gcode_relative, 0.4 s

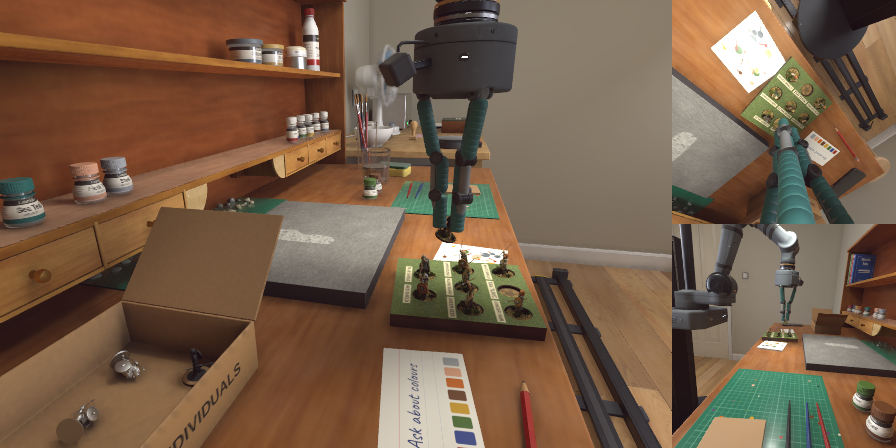R 490 11 102, 0 4 -100, -100 -2 0, 10. Base. Camera 489 464 245, 28 -90 -32, -96 -29 -2

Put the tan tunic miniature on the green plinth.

G91 G1 X-58.4 Y5.4 Z-16.8 A0.8 B3.6 C-22.2 S7.2
